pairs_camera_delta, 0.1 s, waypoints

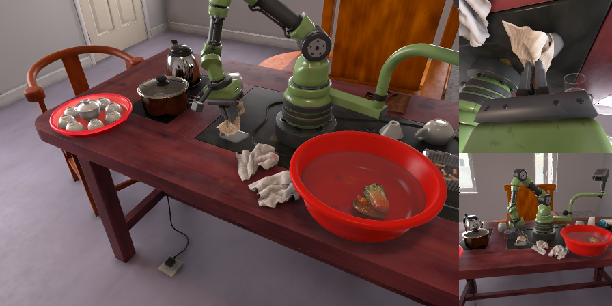R 5 -111 1020, 30 76 58, -83 -10 55, 4. Camera 593, -4 -80 -60

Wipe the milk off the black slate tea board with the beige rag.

position x=+2 y=+34 z=+25 rotation rx=+0.1 ry=-0.2 rz=+0.2 grip=-4
